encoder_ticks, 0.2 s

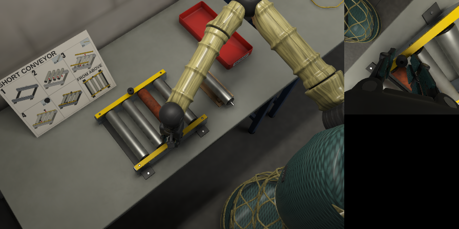R joints 107 33 68 117 97 73 -11, 627 -32 108, 0 0 -100, 100 1 0, 39. Torso joints 630. Base. Camera 457 398 1371, 15 -38 -91, -94 -35 -1
3266,2427,2822,3376,3157,2873,1921,39,630,0,0,2048

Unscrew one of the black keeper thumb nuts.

3275,2424,2812,3376,3162,2866,2210,39,630,0,0,2048
